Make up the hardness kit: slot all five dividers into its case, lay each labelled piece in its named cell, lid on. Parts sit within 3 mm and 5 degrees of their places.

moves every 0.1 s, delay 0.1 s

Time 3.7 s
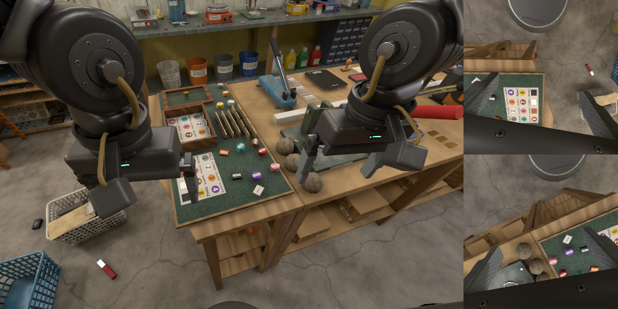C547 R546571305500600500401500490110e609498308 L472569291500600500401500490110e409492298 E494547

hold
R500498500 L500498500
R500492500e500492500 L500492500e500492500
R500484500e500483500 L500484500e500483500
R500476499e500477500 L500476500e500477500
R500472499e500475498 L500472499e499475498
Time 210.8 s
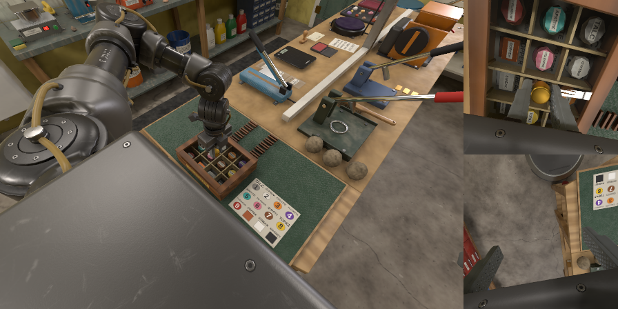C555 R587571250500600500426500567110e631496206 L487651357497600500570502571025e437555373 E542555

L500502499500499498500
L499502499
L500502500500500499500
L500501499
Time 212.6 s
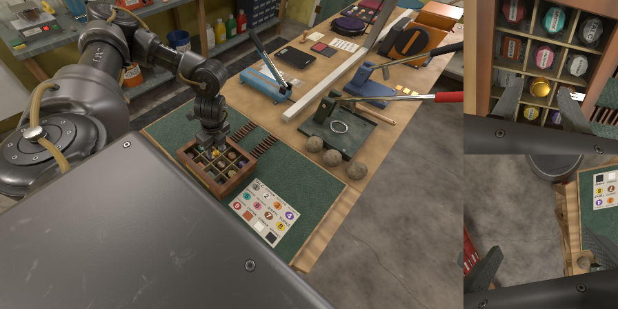C555 R586571250500600500426500567110e631496205 L486646357500600500570500571055e434554372 E542555

L481446487500500500540e479460492
L480456487500500500534e481467490
L485473490e487480492
L493489495
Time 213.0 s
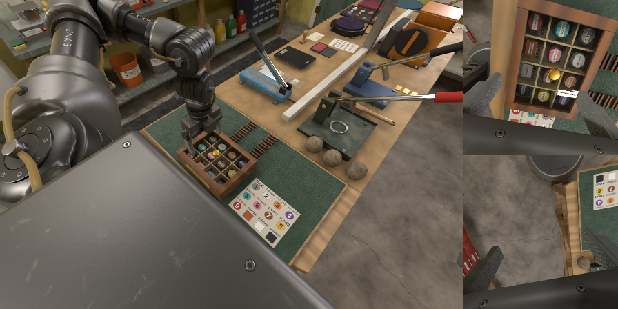C555 R587571250500600501426500567110e631496206 L479627353501600501570499571110e426539370 E542555

hold
hold
hold
hold
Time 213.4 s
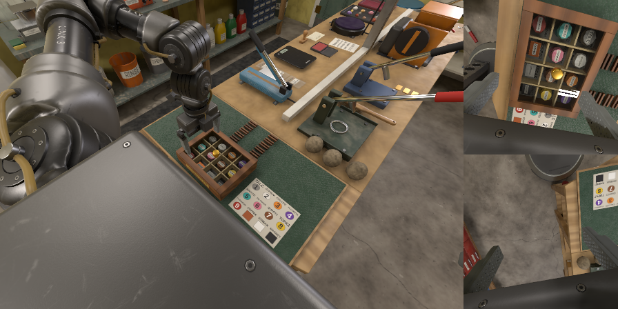C555 R586571250500600500426500567110e631496205 L478625352500600500570500571110e424537368 E542555

hold
hold
hold
hold
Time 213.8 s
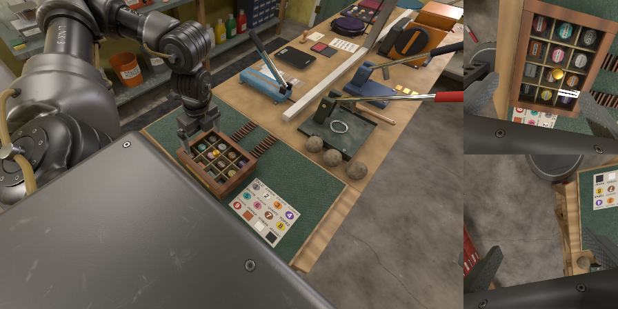C555 R587571250500600501426500567110e631496206 L478625352500600500570500571110e424537369 E542555

hold
hold
hold
hold
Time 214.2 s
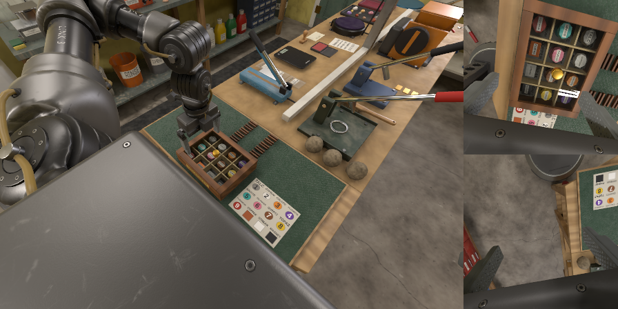C555 R586571250500600501426500567110e631496206 L478625352500600500570500571110e424537369 E542555

hold
hold
hold
hold
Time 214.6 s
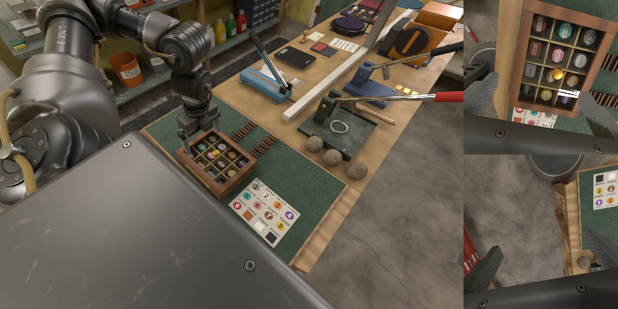C555 R586571250500600500426500567110e631496206 L478625352500600500570500571110e424537369 E542555

done
